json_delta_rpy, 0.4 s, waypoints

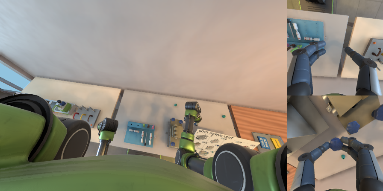R 392 -352 168, -1 -3 -100, 54 84 -3, 25, tips 0 -21 144, 12 22 146, -12 21 146. L 199 295 238, 0 0 -100, 0 100 0, 48, tips 0 33 145, 12 -32 146, -12 -32 147. Base. Camera 99 11 1022, 50 8 -86, 16 -99 0

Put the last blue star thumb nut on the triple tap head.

{"right": {"position": {"x": -41.8, "y": 106.1, "z": 69.3}, "rotation": {"roll": 1.9, "pitch": -1.0, "yaw": 32.7}, "grip": 0.08, "thumb": {"thumb_x": 0.0, "thumb_y": 10.6, "thumb_z": -3.7}, "index": {"index_x": 0.0, "index_y": -8.8, "index_z": -2.6}, "middle": {"middle_x": 0.0, "middle_y": -8.5, "middle_z": -2.5}}, "left": {"position": {"x": -0.2, "y": 0.2, "z": 0.0}, "rotation": {"roll": 0.0, "pitch": -0.1, "yaw": 0.0}, "thumb": {"thumb_x": 0.0, "thumb_y": -0.4, "thumb_z": 0.0}, "index": {"index_x": 0.0, "index_y": -0.1, "index_z": -0.1}, "middle": {"middle_x": 0.0, "middle_y": -0.1, "middle_z": -0.1}}, "base": {"forward": -1.9, "left": -0.1, "turn_left": 0.0}}
